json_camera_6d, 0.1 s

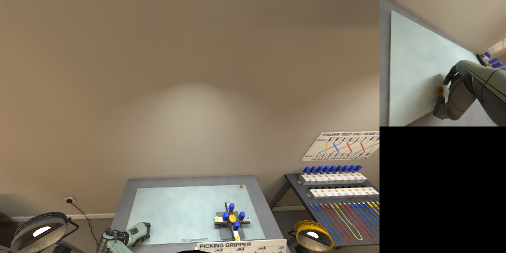R -292 683 842, 10 85 51, 70 -43 57, 21, tips 22 29 129, 23 84 130, 8 53 89, -13 48 80. Base. Camera 1071, 0 -80 -60
{"arm": {"position": [-0.292, 0.683, 0.842], "rotation": [-0.709, -0.300, 0.639, 0.698, -0.430, 0.573], "gripper": 0.021, "thumb": [0.022, 0.029, 0.129], "index": [0.023, 0.084, 0.130], "middle": [0.008, 0.053, 0.089], "ring": [-0.013, 0.048, 0.080]}, "base": [0.000, 0.000, 0.000]}

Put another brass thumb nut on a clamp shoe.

{"arm": {"position": [-0.292, 0.692, 0.848], "rotation": [-0.709, -0.300, 0.638, 0.698, -0.429, 0.573], "gripper": 0.021, "thumb": [0.022, 0.028, 0.129], "index": [0.022, 0.084, 0.131], "middle": [0.007, 0.053, 0.089], "ring": [-0.013, 0.048, 0.080]}, "base": [0.000, 0.000, 0.000]}
